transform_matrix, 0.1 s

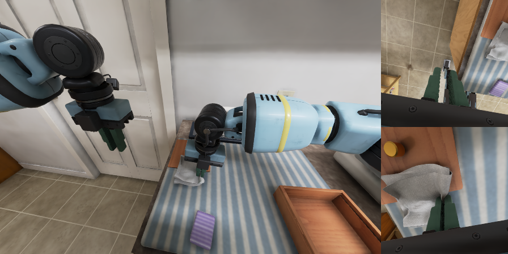R 485 18 897, 1 8 -100, -1 -100 -8, 3. L 430 235 1044, -1 0 -100, -1 -100 0, 15. Base. Head 8 35. Camera 219 12 1271, 81 12 -57, 15 -99 0
right matrix: 1.000 -0.011 0.005 0.485 -0.011 -0.996 0.083 0.018 0.004 -0.083 -0.997 0.897; gripper: 0.003
left matrix: 1.000 -0.008 -0.006 0.430 -0.008 -1.000 -0.004 0.235 -0.006 0.004 -1.000 1.044; gripper: 0.015
base: 0.000 0.000 0.000
head: 0.146 0.613

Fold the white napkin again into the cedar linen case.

right matrix: 1.000 -0.009 0.000 0.482 -0.009 -0.996 0.084 0.016 -0.001 -0.084 -0.996 0.901; gripper: 0.000
left matrix: 1.000 -0.008 -0.007 0.430 -0.008 -1.000 -0.004 0.235 -0.007 0.004 -1.000 1.043
head: 0.148 0.611
